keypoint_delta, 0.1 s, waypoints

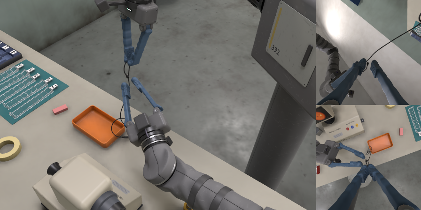R -73 488 649, -16 98 -13, -64 0 76, 0. L -76 546 609, -34 -22 91, -89 39 -24, 14. Camera 781, -1 71 70, 100 1 0

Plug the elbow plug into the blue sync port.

R500500500500500500500500500 L493494510506505504506505503
